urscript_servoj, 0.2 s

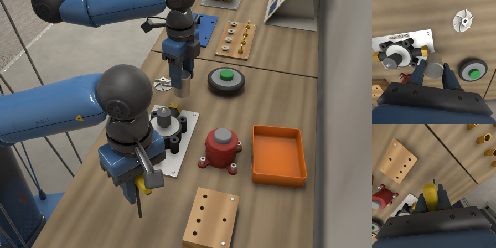R joints -12 10 103 0 -113 -137, 475 -128 159, 0 0 -100, -52 -86 0, 22. L joints 8 -5 112 1 -105 -20, 410 257 117, 5 -2 -100, 21 98 -1, 43. Torso joints 831. Base. Camera 692 -474 711, -25 67 -70, 93 36 2
servoj([-0.2165, 0.1682, 1.7997, 0.0007, -1.9659, -2.3829]) # right
rq_move(197) # right
servoj([0.1411, -0.0791, 1.9532, 0.0260, -1.8280, -0.3456]) # left
rq_move(139) # left
set_torso([0.831])
set_base([0.000, 0.000, 0.0000])

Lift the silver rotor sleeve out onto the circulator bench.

rq_move(255) # right
servoj([0.2369, -0.0730, 1.8481, 0.0225, -1.7279, -0.4448]) # left
rq_move(166) # left
set_base([0.000, 0.000, 0.0002])
